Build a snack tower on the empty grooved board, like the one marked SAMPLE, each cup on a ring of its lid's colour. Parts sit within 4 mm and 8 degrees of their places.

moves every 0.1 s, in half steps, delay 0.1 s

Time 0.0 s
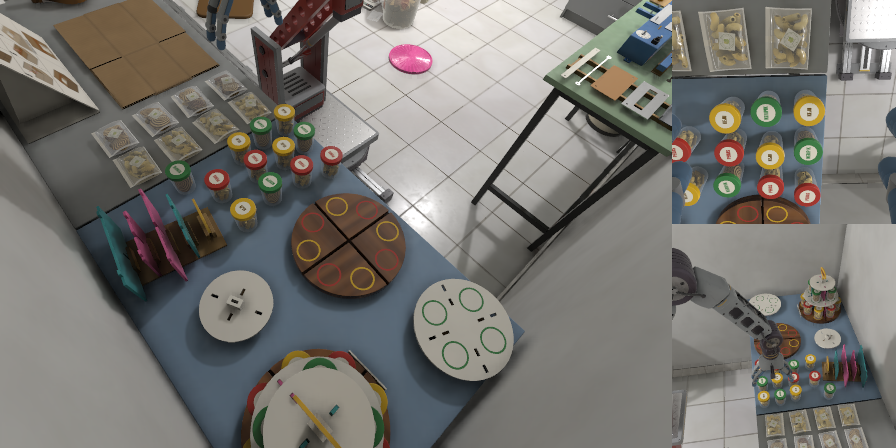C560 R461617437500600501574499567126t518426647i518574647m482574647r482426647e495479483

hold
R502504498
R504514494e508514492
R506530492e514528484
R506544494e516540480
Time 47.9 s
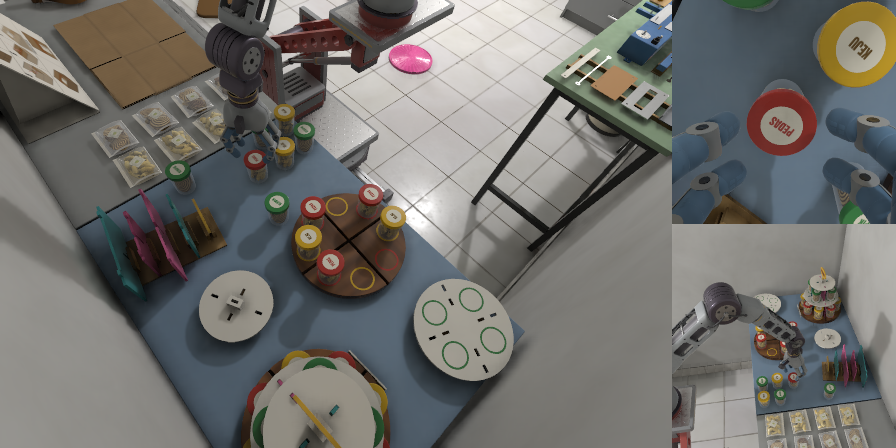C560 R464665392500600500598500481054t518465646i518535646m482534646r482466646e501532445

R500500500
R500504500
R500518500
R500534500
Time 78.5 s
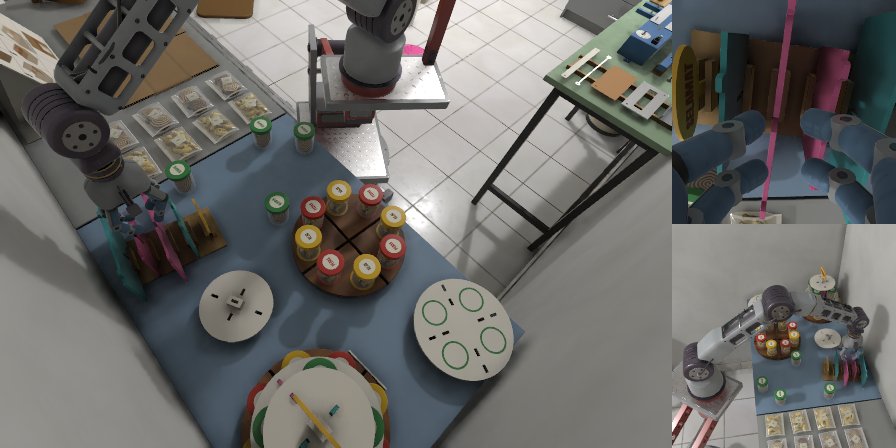C560 R418656339500600502421501439023t518480646i518519646m482520646r482480646e477553400

Ri500496501m500496501r500503501
R501502502500502500500t500499501i500501501m500501501r500498501
Rt500503499i500494498m500494498r500506498
R500500500t500501500i500499500m500499500r500501500
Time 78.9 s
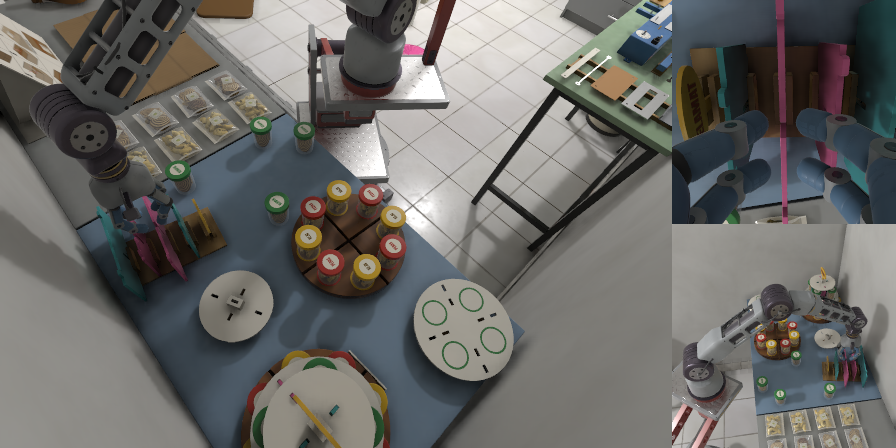C560 R419656340500600502415501448018t518483646i518516647m482516647r482483646e478552401

Ri500498500m500499500r500501500
R500502500t500504499i500494498m500495498r500505499
R500514500t500500501i500501501m500501501r500500501
R500526500t500501500i500499500m500498500r500501500
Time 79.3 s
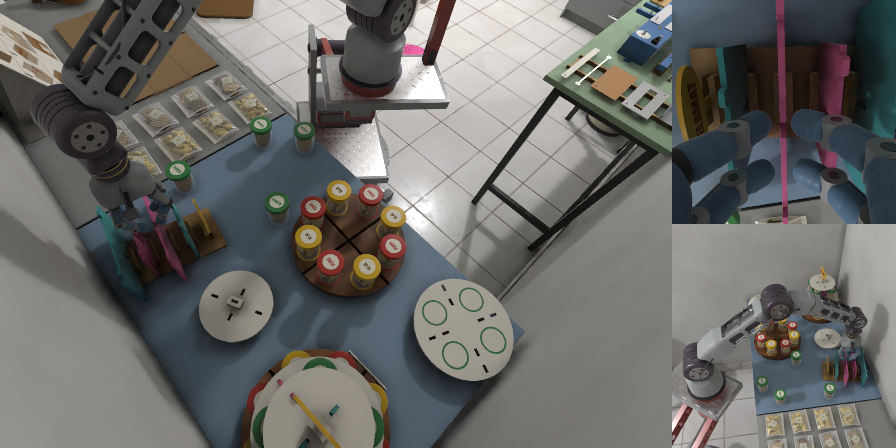C560 R419657340500600502415501448009t518486646i518511645m482512645r482487645e478552401

R500534500t500499501i500504501m500503501r500498501
R500534500
R500534500m500502501
R500530500
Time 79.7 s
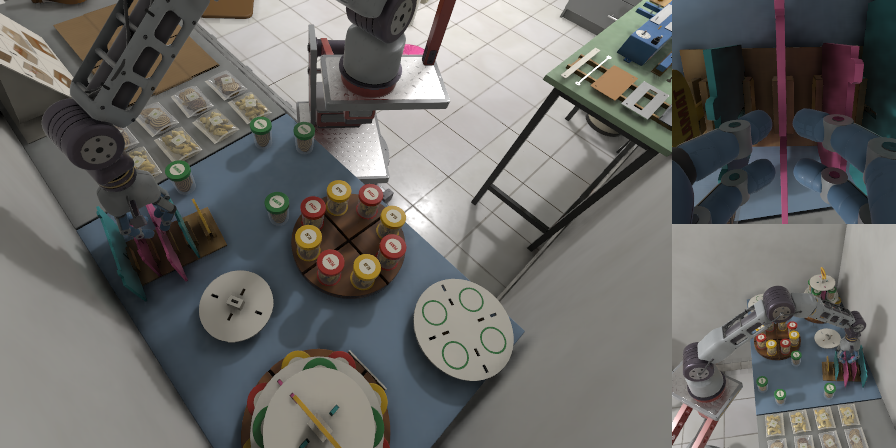C560 R419662340500600502415501448013t518485647i518514646m482514646r482486646e477555399

R500518500
hold
hold
Rt500502500i500499500m500497500r500501500
Rt500505500i500496500m500494500r500504500
